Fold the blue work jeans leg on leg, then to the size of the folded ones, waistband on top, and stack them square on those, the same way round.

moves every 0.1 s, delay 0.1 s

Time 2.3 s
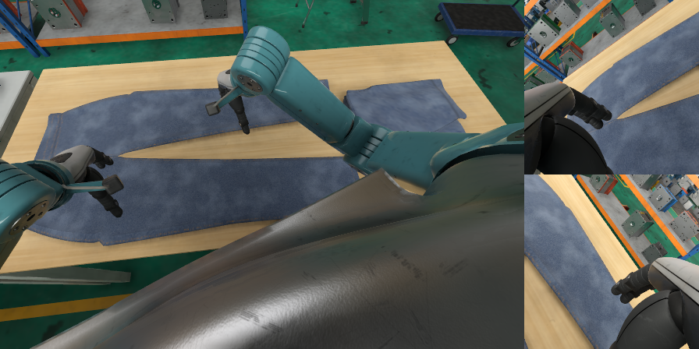C563 R481605340500600500454500589096t515488623i521606624m504606625e553596305 L424602290500600500546500411096t515512623i521394624m504394625e390586221 E473563

hold
B502502495
B508508483
B515516466
B522523452
B526527441
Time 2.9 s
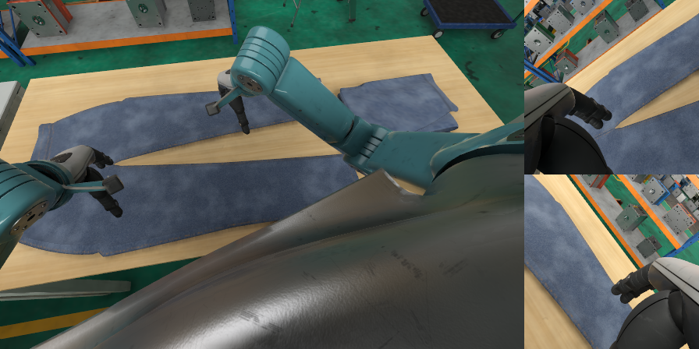C563 R481605340500600500454500589096t515488623i521606624m504606625e552596306 L424602290500600500547500411096t515512623i521394624m504394625e390586221 E473563

B529529435
B530529435
B528528439
B523524448
B517518460
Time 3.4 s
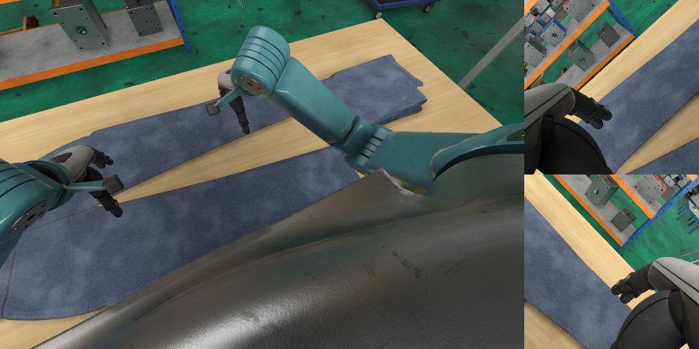C564 R481605340500600500454500589096t515488623i521606624m504606625e553596305 L424602290500600500546500411096t515512623i521394624m504394625e391586220 E473563

B510510476
hold
hold
hold
hold
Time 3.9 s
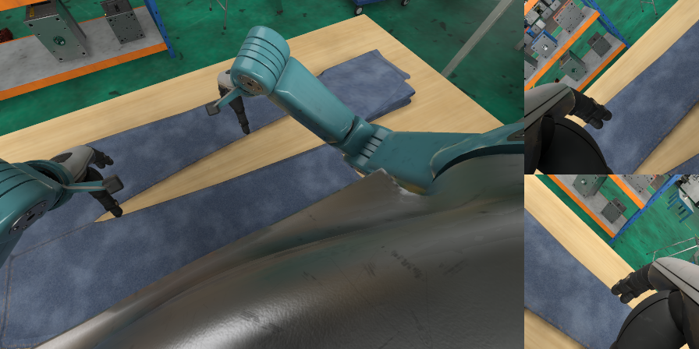C563 R481605340500600500454500589096t515488623i521606624m504606625e552596306 L424601290500600500546500411096t515512623i521394624m504394625e390586221 E473563

hold
hold
hold
hold
E512500
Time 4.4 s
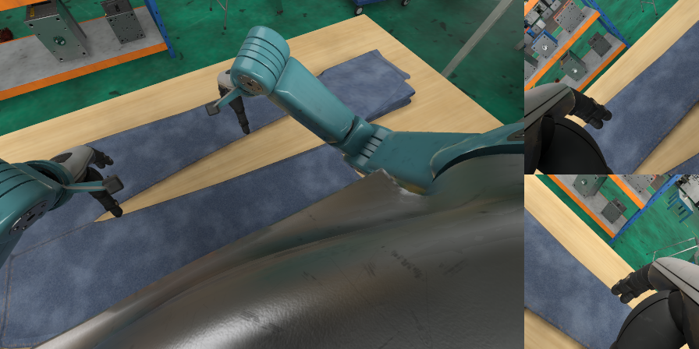C563 R481605340500600500454500589096t515488623i521606624m504606625e552596305 L424602290500600500546500411096t515512623i521394624m504394625e390586221 E473563

E538500
E568500
E589500
E589500
E568500
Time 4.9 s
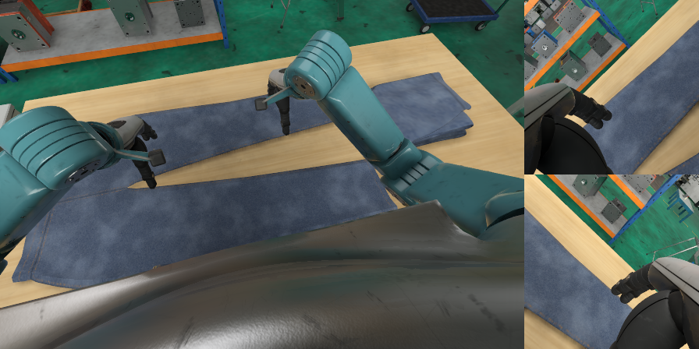C563 R518605339500600500486500599096t515488623i521606624m504606625e574596283 L448602311500600500514500401096t515512623i521394624m504394625e393586257 E492563

hold
hold
hold
hold
hold
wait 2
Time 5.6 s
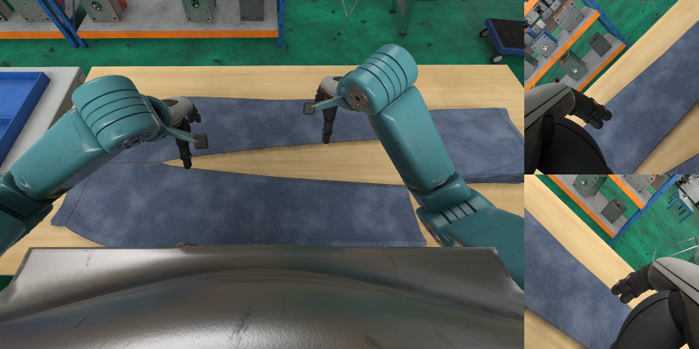C563 R533605335500600500499500600096t515488623i521606624m504606625e581596272 L459602317500600500501500400096t515512623i521394624m504394625e397586271 E500563

R502500503t500505501i500495501m500494500 L496500503t500495501i500505501m500506500
R505499505t500511501i500489501m500489500 L491499506500499500500t500489501i500511501m500511500
R508498508500501500500t500511501i500488501m500488500 L486499508500498500500t500489501i500512501m500512500
R510498511t500513500i500489500m500488500 L483499511500498500500t500487500i500512500m500512500
R513498514500501500500t500503500i500499500m500499500 L478499514500498500500t500497500i500501500m500501500
R516497517500501500500t500512500i500493500m500496500 L474498517500497500500t500487500i500507500m500504500
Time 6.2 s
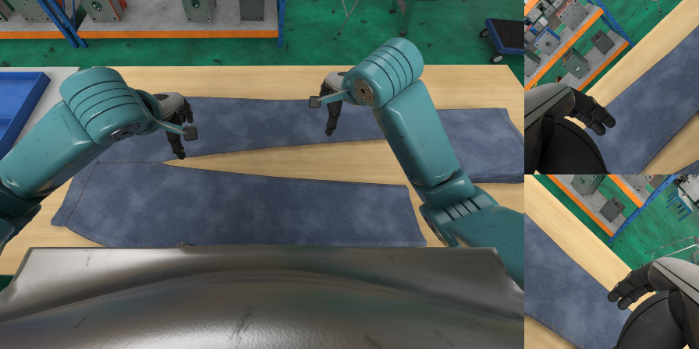C563 R536604339500600500500500600073t515503624i521591626m504591625e582594274 L453601322500600500503500400073t515497624i521410626m504409625e392583269 E500563

R518497519500502500500t500504500i500497500m500496500 L470498519500496500500t500496500i500503500m500504500
R519496521 L467497521500496500500t500492500i500504500m500504500
R520497521500502500500t500506500i500497500 L466497522500496500500t501483498i500511499m500508499
R521496522t500499500i500499500m500499500 L466497522501496500500t500502500i500500499m500502500
R521496522501501500500m500499500 L465498523501496500500i500497500
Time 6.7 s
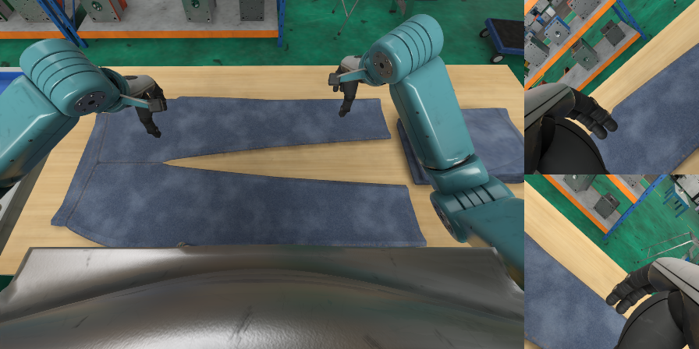C563 R547602350500600499503501600062t515510625i521586626m504588625e585590277 L436600332500600499510499401051t516482624i521419625m504415625e384577265 E500563

R521496522501502500500 L465498523500496500500
R520497522500502500500 L465497522500496500500m500499500
R520496522500502500500 L465497522501496500500
R521496522 L465497522501496501500
R521496522501502500500 L465497523500496501500
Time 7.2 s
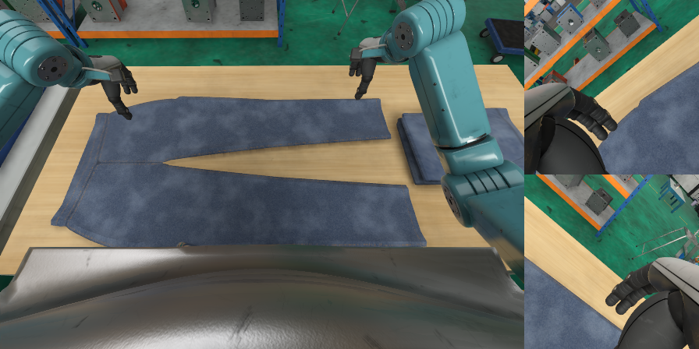C563 R558600362500600499506501600064t515507625i521586626m504587625e587585282 L416598344500600500518500402064t515493625i521413626m504414625e380572263 E500563

R521496522 L465497523500496500500
R520496522500502499500 L465498522501496500500
R520496522500502499500 L465497522501496500500
R520496522501502500500 L465497522500496500500
R521496522 L466497523500496500500
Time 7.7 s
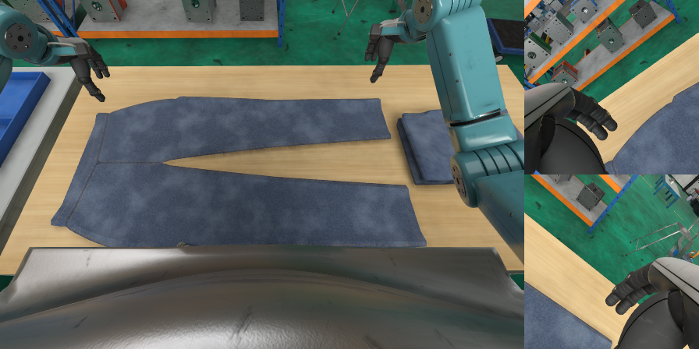C563 R569598374500600499510501600064t515507624i521586626m504587625e588578288 L397597356500600500525500403065t515493625i521413626m504413625e380568267 E500563

R521497522501501500500 L467498522501496501500
R520497522500502500500 L466498522501496501500
R520496521500502500500 L465498522500496501500
R520496521501502499500 L466497523500496500500
R520496522501502499500 L467497522501496500500
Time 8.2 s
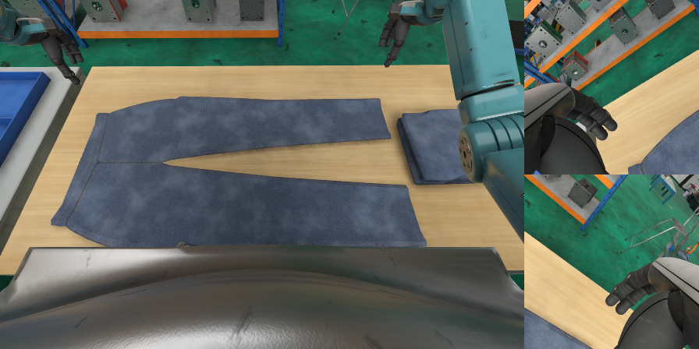C563 R580596386500600499512501599064t515507624i521586626m504587625e586568295 L379596368500600499532499405065t515493625i521413626m504413625e384564276 E500563

R519496520 L469497520501496501500
R516497517500501500500 L472498518501496501500
R514498514500502500500 L476498516
R512498513 L481499513500498501500
R508498510 L486499510500498501500
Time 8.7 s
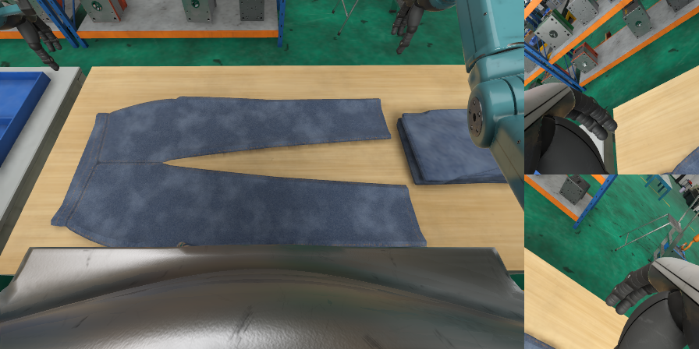C563 R589595396500600499515501599064t515507624i521586626m504587625e582556302 L363594378501600500537500407065t515493625i521413626m504413625e390555287 E500563

R506498507 L490499507
L494499504
hold
hold
hold
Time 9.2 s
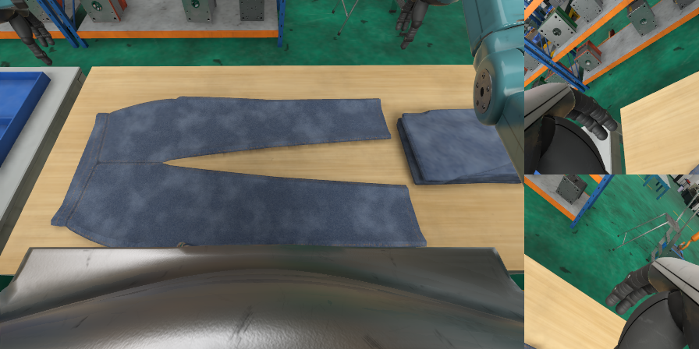C563 R591594398500600500515500599064t515507624i521586626m504587625e580551303 L360594380500600500538500408065t515493625i521413626m504413625e393551290 E500563

hold
R500503500 L500503500
R500509500e501512500 L500509500e499510500
R500515501e502522500 L500515500e498520500
R500520501e503529501 L500520500e498527500
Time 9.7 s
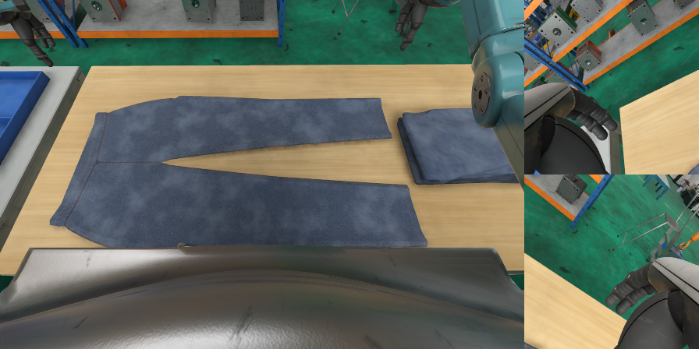C563 R591595398500600500515500599064t515507624i521586626m504587625e580553303 L360595380500600500539500408065t515493625i521413626m504413625e392553290 E500563

R500523501e502530501 L500523501e498528500
R500528500e501531501 L500527500e499529501
R500525500e502529501 L500525500e499527501
R500522500e502528501 L501522501e498525501
R501519500e503527501 L500519500e497524500
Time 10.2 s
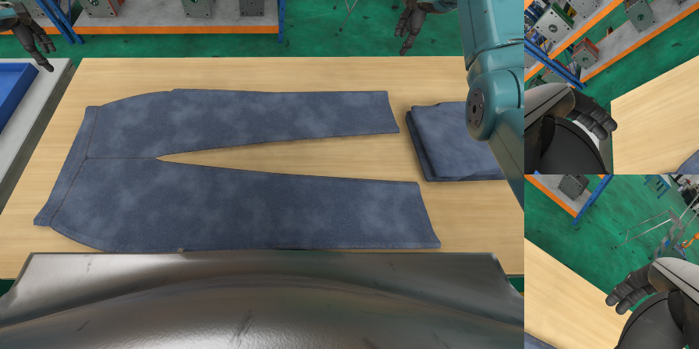C563 R591597395500600500515500599064t515507624i521586626m504587625e581558300 L360597377500600500539500408065t515493625i521413626m504413625e392557287 E500563

R500518500e503526501 L500517500e497524500
R500519500e503526501 L500519500e497524501
R500520500e502526502 L500521500499500500500e497524501
R500519500e502527502 L500519500e497525501
R500520500e503527502 L500519500e497526500
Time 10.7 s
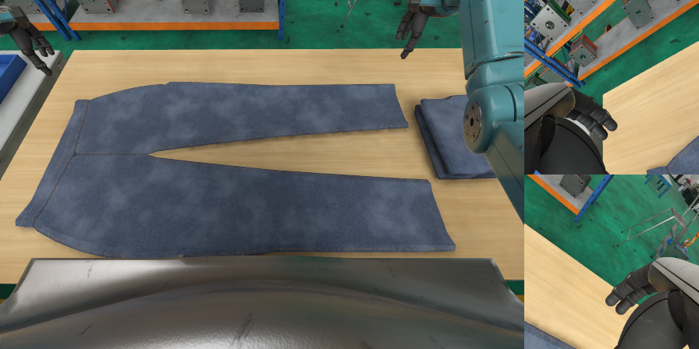C563 R591597392500600500515500599064t515507624i521586626m504587625e583562297 L360597374500600499539499408065t515493625i521413626m504413625e390559284 E500563

R500520500e503527502 L500520500e497526500
R500520500e502527502 L500520500e497526500
R500520500e502527502 L500520500e497526500
R500520500e503527502 L500520500e497526500
R500520500e503527502 L500520500e497526501
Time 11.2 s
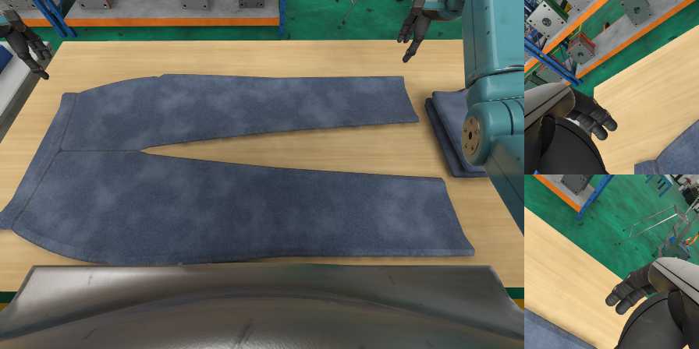C563 R591596388500600500515500599064t515507624i521586626m504587625e584566294 L360596370500600499539499408065t515493625i521413626m504413625e388562280 E500563

R500520500e502527502 L500520500e497526500
R500519500e502526503 L500519500e497525500
R500518500e502526503 L500518500e497525501
R501516500e503526503 L500516500e497526501
R500513499e503526504 L500513500e496525501
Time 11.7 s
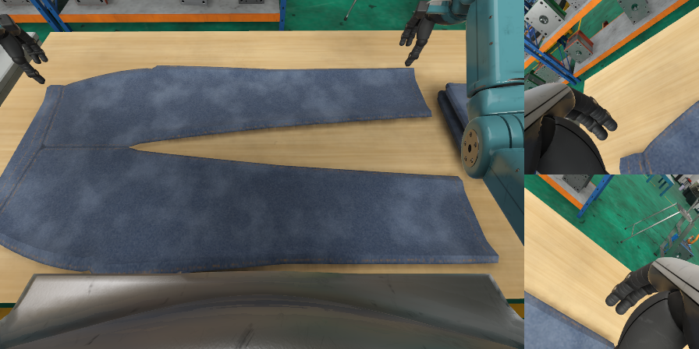C563 R591595383500600500516500599064t515507624i521586626m504587625e586569291 L360595365500600499539499408065t515493625i521413626m504413625e387565276 E500563

R500508500e502518503 L500508500e498516501
R500502500 L500502499501500500500e500508500
Le501502500
hold
R499503500500500500500
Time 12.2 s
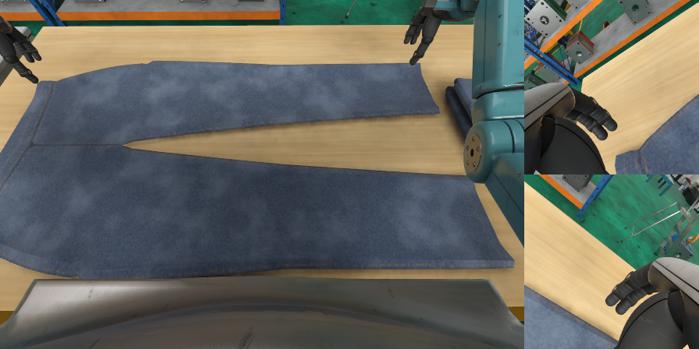C563 R591593381500600500516500599064t515507624i521586626m504587625e586570290 L360593363500600500539500408065t515493625i521413626m504413625e386566274 E500563

L500502501
Rt500502500i500498500m500497500 Lt500498500i500502500m500503500
R501501501t500504500i500496500m500495500 L501501502t500496500i500504500m500505500
R503503502500499500500t500504500 L503503503i500504500m500504500
R504505503t500504500i500499500m500499500 L505504505i500501500m500501500
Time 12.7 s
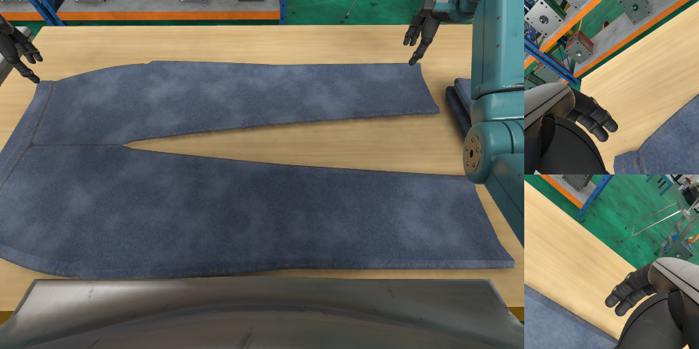C563 R591594382500600500515500599058t515510625i521583626m504583625e586570290 L360594364500600500539500408058t515490625i521416626m504417625e387566274 E500563

R505506503500498500500t500510499i500495499m500497499 L506505506t500491500i500505500m500503500
R506508503500497500500t500501500i500499500m500499500 L507507507t500499500i500501500m500501500
R506510503500497500500t500498500 L508509507t500494500i500505500m500503500
R505512503500497500500 L508511507t500503500i500499500m500499500
R505513503500497500500 L507512506500499500500i500499500
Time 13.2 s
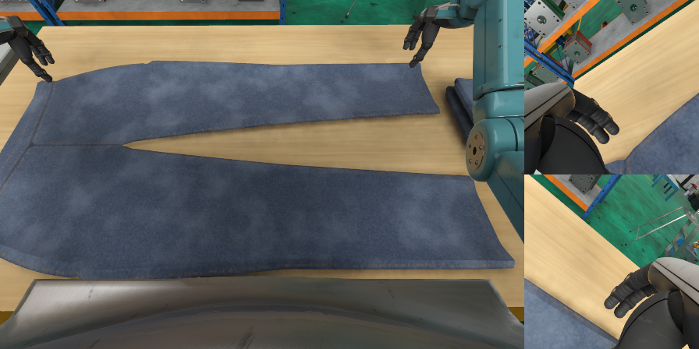C563 R594598383500600500510500599054t515513624i521582626m504582625e587569290 L364598368500600500539500408050t516484625i521420626m504420625e390567277 E500563

R504513502500498500500 L504513504
R502513501500498500500 L503514502
R500513501 L501514501
R500512501 L501513500
R500510501 L500511500
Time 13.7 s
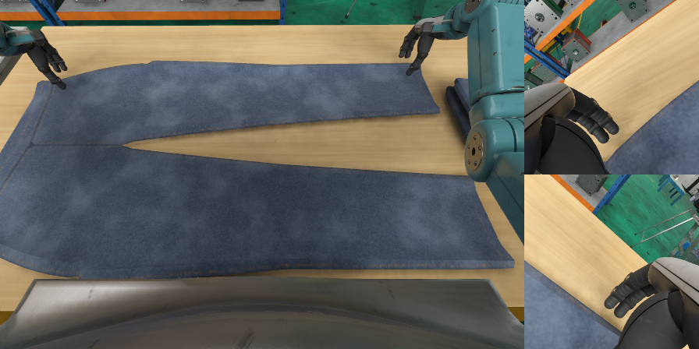C563 R595605384500600500507500600055t515512624i521582626m504582625e586569290 L366605369500600500539500408054t515487625i521418626m504418625e392569277 E500563

R500509500 L500509500
R500507500 L500508500
R500505500 L500506500
Lt500501500
hold
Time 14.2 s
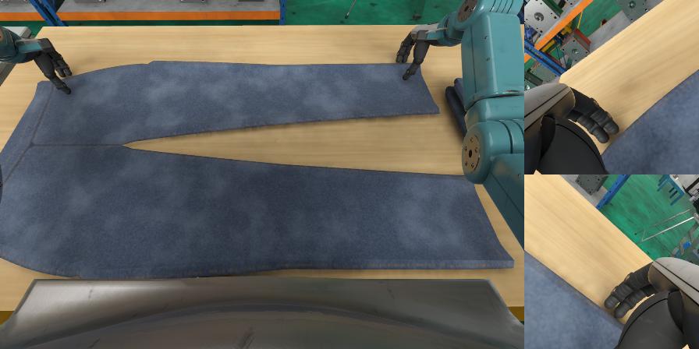C563 R595608384500600500507500600055t515512624i521582626m504582625e586570290 L366608369500600500539500408055t515488625i521418626m504418625e392570277 E500563

hold
R500503499t500505500i500495500m500495500 L501503499t500495500i500505500m500505500
R500502498 L501503498
R500502497t500505500i500495500m500495500 L501503497i500505500m500505500
Rt500505500i500494500m500495500 L501503498t500496500i500505500m500505500
R500502498i500494500m500495500 L501503498t500496500i500505500m500505500
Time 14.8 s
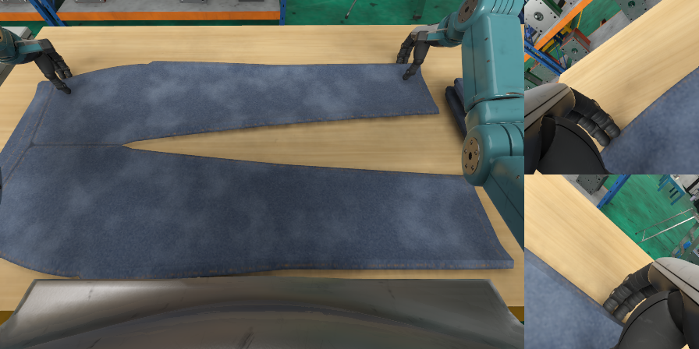C563 R595608383500600500507500600045t515516624i521575626m504575625e586571289 L366608368500600500539500408045t515484624i521424626m504424625e392571276 E500563

R500502498t500504500i500494500m500495500 L501503498t500496500i500506500m500505500
R500502498t500504500i500494500m500495500 L501503498t500496500i500506500m500505500
R500502498t500504500i500494500m500495500 L500503498t500495500i500506500m500505500
R500502498t500505500i500494500m500495500 L500503498i500506500m500505500
R500502498t500505500i500494500m500495500 L501503497t501495500i500506500m500505500
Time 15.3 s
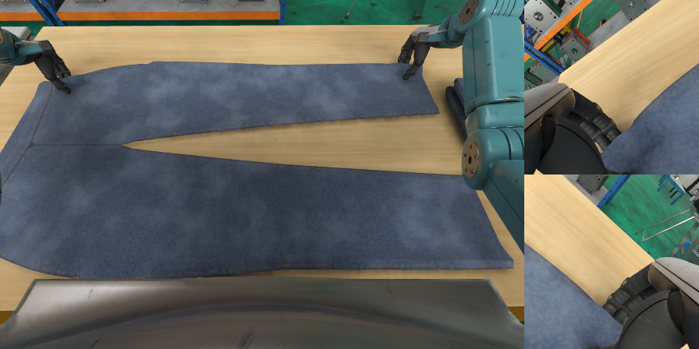C563 R595608382500600500507500600032t515520624i521566626m504568625e587572288 L367608367500600500539500408032t515479625i521433626m504432625e391572275 E500563

R500503497t500505500i500494500m500495500 Lt501495500i500506500m500505500
R500503497t500506500i500493500m500495500 L500503498t501495500i500507500m500505500
R500503498t500506500i500493500m500495500 L500503498t500494500i500507500m500505500
R500503498t500506500i500493500m500495500 L501503497t500494500i500507500m500505500
R500503498t500506500i500492500m500494500 Lt500493500i500507500m500506500
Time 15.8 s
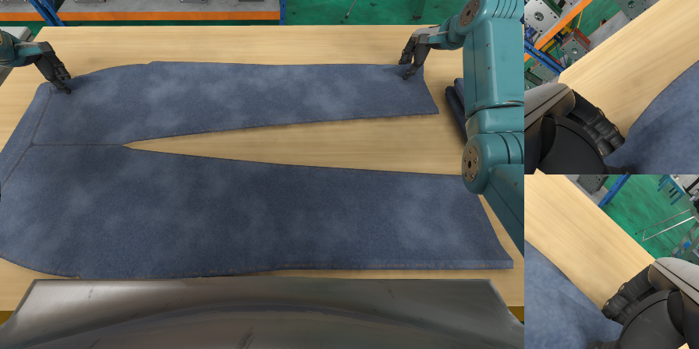C563 R595608381500600500507500600017t515526625i521557626m504560626e588574287 L367607366500600500539500408018t515474625i521443626m504440626e391573274 E500563

R500503498t500507500i500492499m500494500 L501503498t500493499i500507499m500506499
R501503498t500507500i500492498m500494500 L501503498t500493499i500508498m500506499
R501503498t500508499m500494499 L500503498t500493499i500507498m500505500
R500503498t500509499m500494499 L500503498t500494500m500504500
R500503497t500504499m500494500 L501503498t500499499m500505500
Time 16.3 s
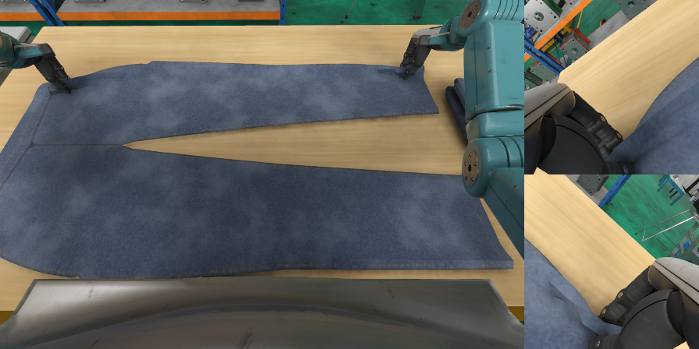C563 R595607380500600500507500600004t515531625i521550625m504551625e588575286 L368607365500600500539500408004t515469625i521451625m504448625e390574273 E500563

Rt500505499i500498499m500499500 Lt500499500m500505500
Rt501515496i499491497m500497498 Lt500497500i500501500m500503500
Rt503526491i498484493m500494496 L500503500499500499500t501486497i499506498m500502498
Rt504533486i497479490m501491494 Lt502475492i498513494m500506496
Lt503468486i497520490m501510494
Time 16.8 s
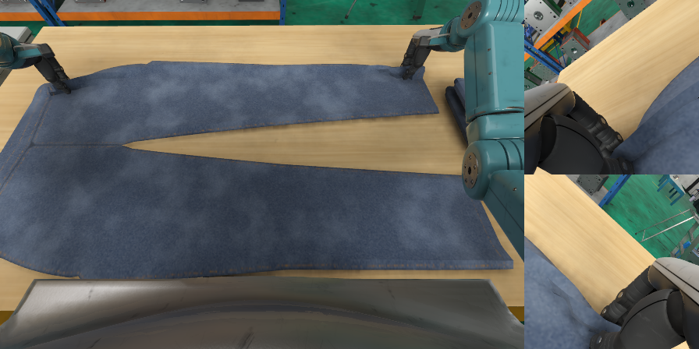C563 R595607379500600500507500600001t514534625i520550625m504549625e588575286 L368608364501600500539500408001t515467625i521451625m504450625e390574273 E500563

Ri499479490
Rm499491495
Lm498509495
R501503500500500500500
R501499499m500490495 L500499499500501500500t503469487
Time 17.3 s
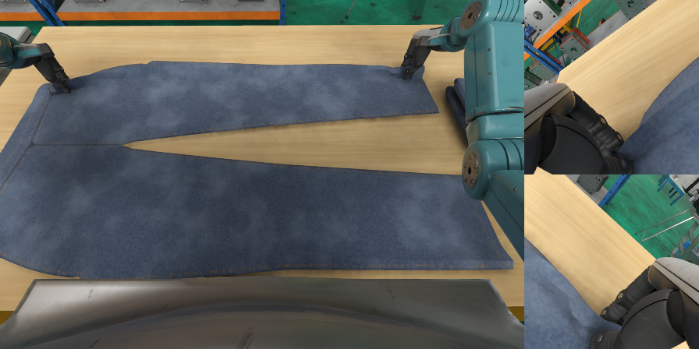C563 R595607379500600500507500600001t515534625i521549625m504549625e588575286 L368607364501600500539500408000t515466625i522451625m505451625e390574273 E500563

R501493498501500500500 L500494498
R500485497 L500488498501501501500m501510495
R500478496502500499500t503532486i497479489 L500482496502502501500
R501475495 L499480495502502501500
R501475493502500500500 L499479494502502501500
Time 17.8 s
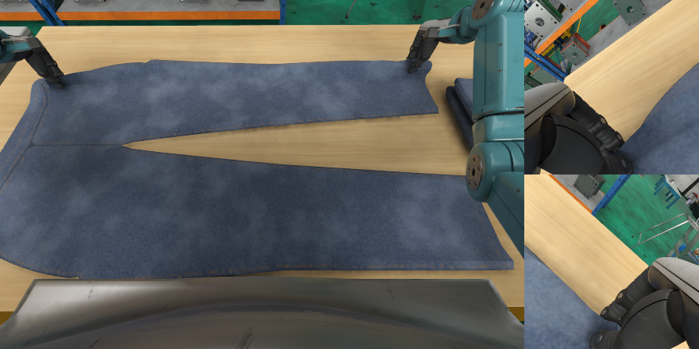C563 R595599378501600503507497600000t516534625i522549625m502548625e590575285 L368601363499600502537502407000t515466625i522451625m505451625e388573270 E500563

R501475492503500500500 L499480493502502501500
R501476490503500500500 L499480491503502501500
R501476489504499500500 L499481489504503501500
R502477488504499500500 L499482488504503501500
R502478486504499499500 L498482486504503502500
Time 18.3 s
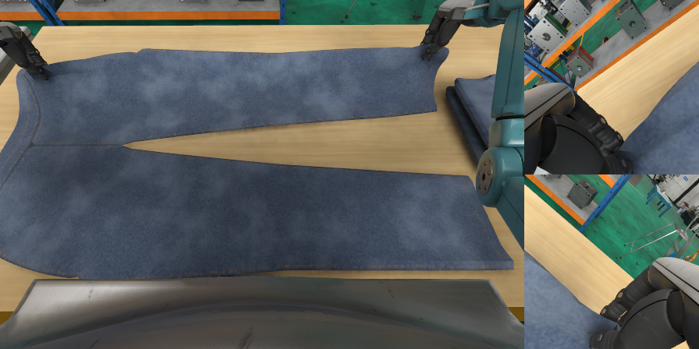C563 R595586372500600509507491599000t516535625i522549625m502547624e594576282 L368591358498600508532509406000t515466625i522451625m505451625e383573265 E500563

R501480486504499499500 L498483486504502502500
R501483488503500500500 L499487489503502501500
R502488491 L499491492
R502494496501500500500 L499496496
hold
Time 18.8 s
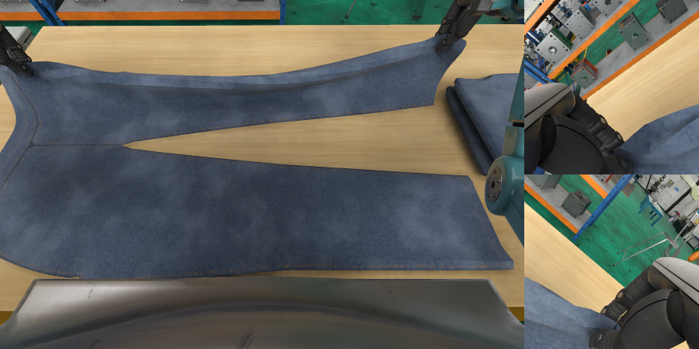C563 R595579367501599514506486599000t516535625i522549625m503547624e597577279 L368585353496599513529513405000t515466625i522451625m505451625e380573260 E500563

hold
R501499500
L499499499
hold
hold
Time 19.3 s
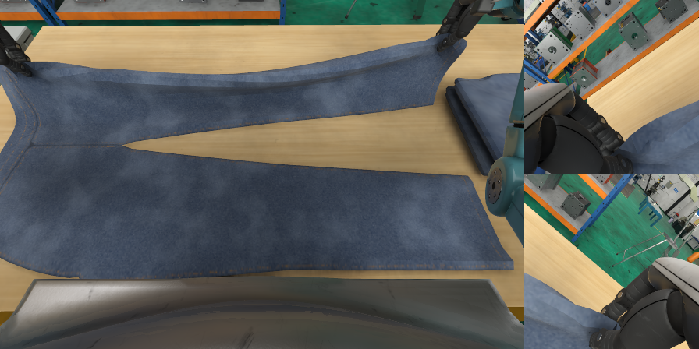C563 R595579367501599514506486599000t516535625i522549625m503547624e597577279 L368585353496599512529513405000t515466625i522451625m505451625e380573259 E500563

hold
hold
hold
hold
hold
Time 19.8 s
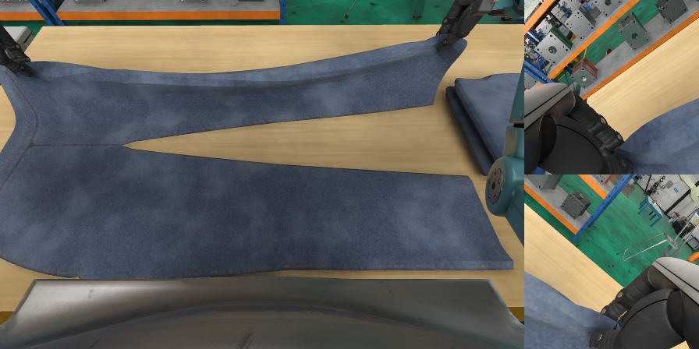C563 R595579367501599514506486599000t516535625i522549625m503547624e597577279 L368585353496599512529513405000t515466625i522451625m505451625e380573259 E500563

hold
hold
hold
hold
hold
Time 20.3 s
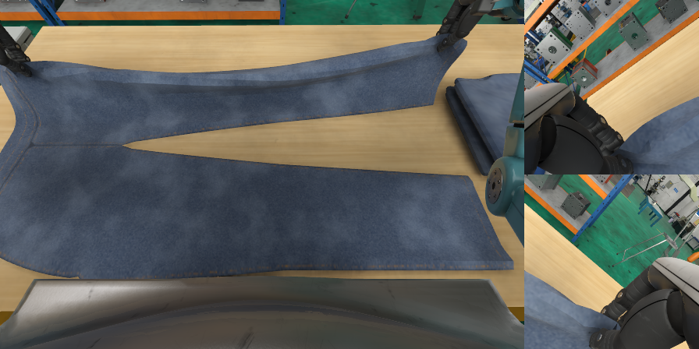C563 R595579367501599514506486599000t516535625i522549625m503547624e597577279 L368585353496599512529513405000t515466625i522451625m505451625e380573259 E500563

hold
hold
hold
hold
hold
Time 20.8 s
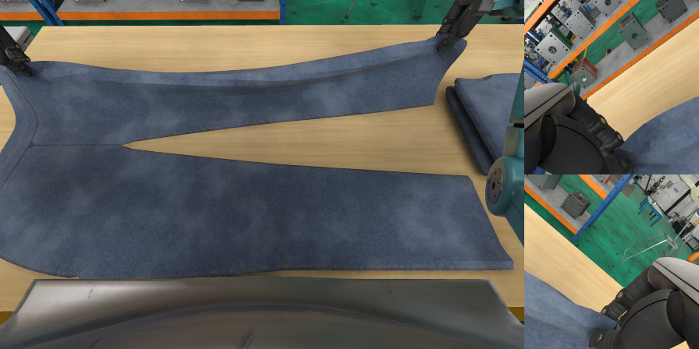C563 R595579367501599514506486599000t516535625i522549625m503547624e597577279 L368585353496599512529513405000t515466625i522451625m505451625e380573259 E500563

hold
hold
hold
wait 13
R501493496501499500500 L498495498502502501500e495497495
R502486491502499500500 L498491495503503501500
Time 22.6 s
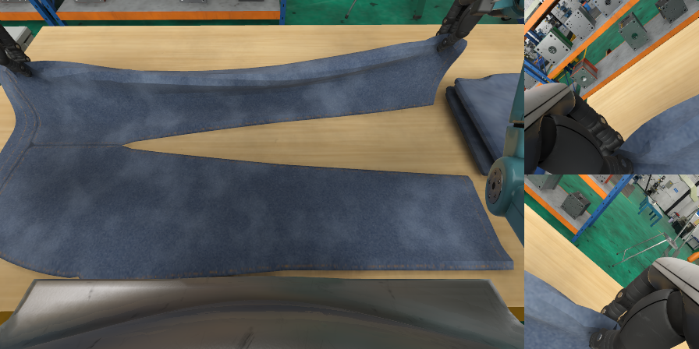C563 R595579367501599514506486599000t516535625i522549625m503547624e597577279 L368585353496599513529513405000t515466625i522451625m505451625e379572258 E500563

R502480486504499500500 L498487492504504501500
R502477484505499500500 L499484490505504501500
R502476482505498499500 L499484489505505501500
R502477481505498499500 L498485489505505501500
R502479481506498500500 L498485489506506501500
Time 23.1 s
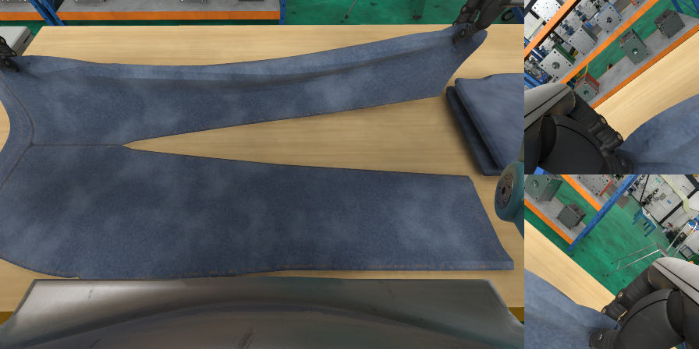C563 R595568359501597522503478597000t516535625i522550625m503546624e601577275 L368577348496598521521521405000t516465625i522451625m505451625e376572252 E500563

R501480481507498500500 L499486488507506502500
R501481481507498500500 L499487488508506502500
R502483482507498500500 L498488488508507501500
R502487485506499500500 L498491490506506501500
R502490488505499500500 L499493492505504501500
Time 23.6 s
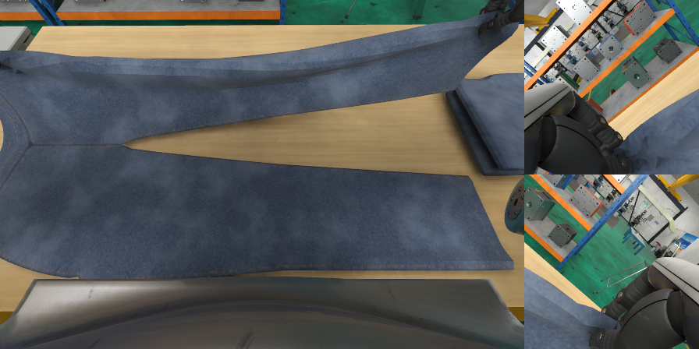C563 R595558350500594534499466594000t516535625i522550625m503546624e604580270 L368571343497594534509534406000t516465625i522451625m505451625e375574244 E500563

L499496496
R501497498
hold
hold
R502499500
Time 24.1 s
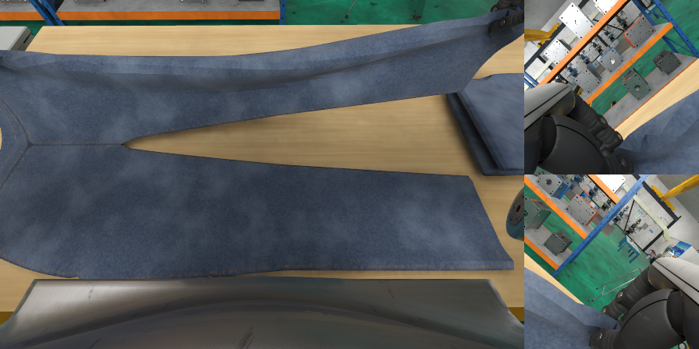C563 R595556348499593537499463593000t516535625i522550625m503546624e604580269 L368570341497593537507537407000t516465625i522450625m505451625e375575242 E500563

hold
B495500500
B483500500
B468500500
B455500499
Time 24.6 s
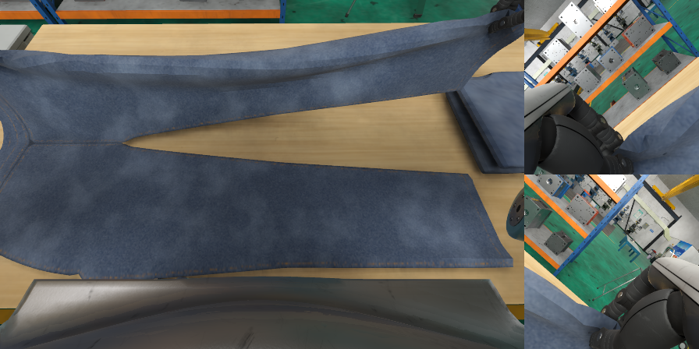C564 R595557347499593537499463593000t516535625i522550625m503546624e604580265 L368570341498593536507537407000t516465625i522450625m505451625e375575239 E500563

B447500499
B446500499
B450500499
L498500500500500500500 B460500499
L499500501 B474500499
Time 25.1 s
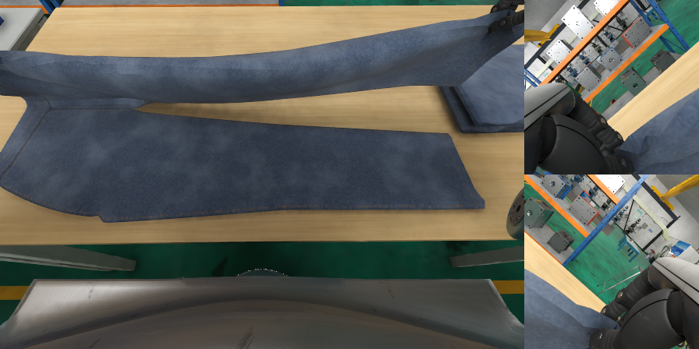C563 R595556348499593537499463593000t516535625i522550625m503546624e604580267 L368570341497593537507537407000t516465625i522450625m505451625e375575241 E500563

B490500500
hold
hold
L498499500
hold
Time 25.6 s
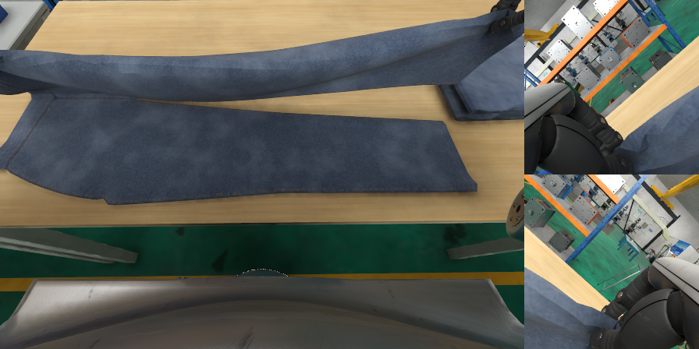C564 R595556348499593537499463593000t516535625i522550625m503546624e604580268 L368570341498593537507537407000t516465625i522450625m505451625e375575242 E500563

hold
hold
R500500500 L500500500500500500500
hold
hold
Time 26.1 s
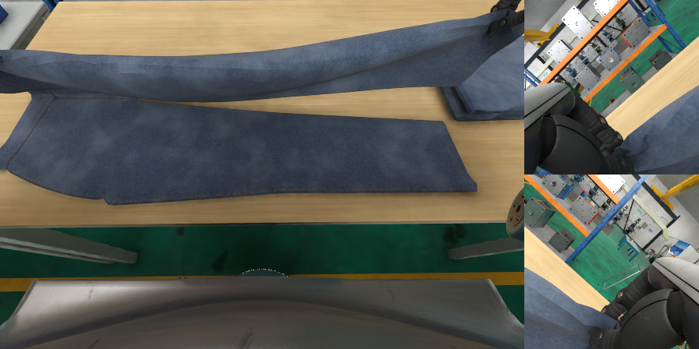C563 R595557348500593537499463593000t516535625i522550625m503546624e604580268 L368570341498593537507537407000t516465625i522450625m505451625e375575242 E500563

hold
hold
hold
hold
R501504498501500500500 L498499498501501500500
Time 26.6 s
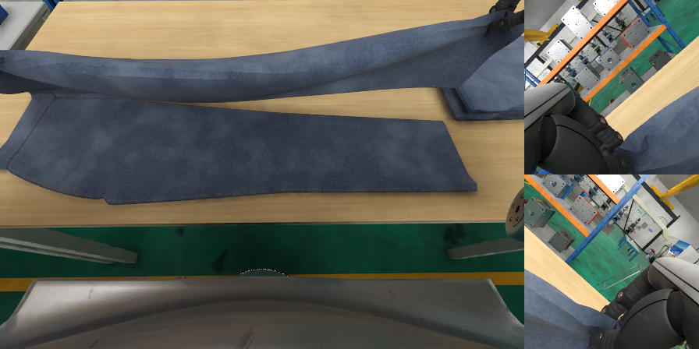C563 R595557348500593537499463593000t516535625i522550625m503546624e604580268 L368570341498593537507537407000t516465625i522450625m505451625e375575242 E500563

R501511495503499500500 L498500497503502500500
R500518492504498500500 L498501495505504500500
R500523489505498500500 L498502492506506500500
R500525485506499500500 L497504490506507500500
R501525483507499500500 L497505489506507500500t503469487
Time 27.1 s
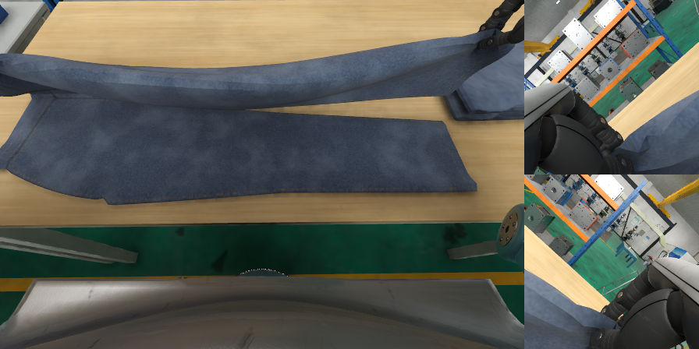C563 R595565344498590543496457590000t516535625i522550625m503546624e601591257 L368571339501590543500543410000t516465625i522450625m505451625e377579238 E500563

R501524482507498500500 L498506488507506500500
R501522481507498501500 L498508487507506500500
R501520479507499501500 L498509485507506500500
R502518477506499500500 L498511484506506499500
R501517475506499500500 L498513483506505499500
